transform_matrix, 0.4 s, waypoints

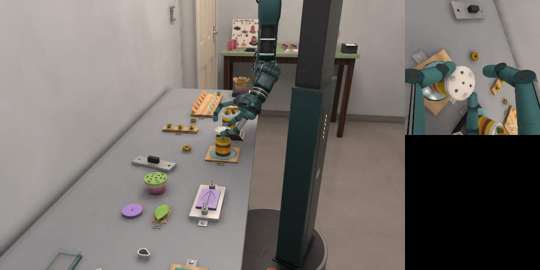R 114 308 120, 71 33 -62, 64 -66 39, 54, tips 0 -38 152, 24 14 150, -35 20 152. Base. Camera -411 1268 560, 49 -78 -40, -85 -53 -1
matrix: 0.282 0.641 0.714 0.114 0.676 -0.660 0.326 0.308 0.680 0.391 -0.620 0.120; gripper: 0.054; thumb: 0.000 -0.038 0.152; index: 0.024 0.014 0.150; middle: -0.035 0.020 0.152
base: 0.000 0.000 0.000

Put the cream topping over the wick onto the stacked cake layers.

matrix: 0.283 0.633 0.721 0.114 0.672 -0.667 0.322 0.308 0.684 0.394 -0.614 0.097; gripper: 0.040; thumb: 0.000 -0.029 0.150; index: 0.023 0.014 0.150; middle: -0.024 0.014 0.150
